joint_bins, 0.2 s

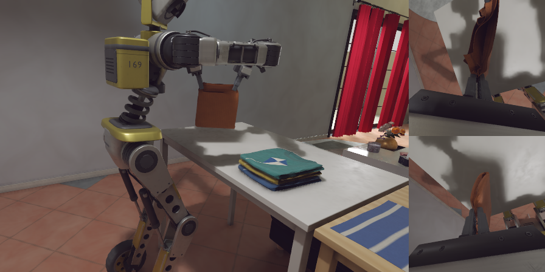R joints 92 15 -83 74 -73 84 -94, 477 27 1017, -14 36 -92, -48 -84 -25, 6. L joints 92 39 -80 139 -102 102 60, 340 116 1015, 38 3 -92, -55 -79 -26, 6. Torso joints 406. Base. Camera -388 -944 1130, 56 78 -28, 82 -57 6

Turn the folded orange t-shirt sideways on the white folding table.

128 115 129 114 129 132 108 11 142 124 113 131 134 126 154 10 128 128 128 128
